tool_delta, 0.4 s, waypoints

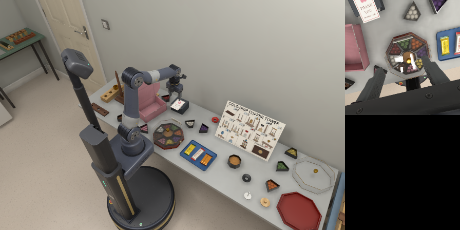R -25 1129 1226, 0 100 0, 81 0 -58, 70. Base. Camera 1476, -3 73 68, 100 4 0

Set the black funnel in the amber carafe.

R496646511499500500500 B500500500
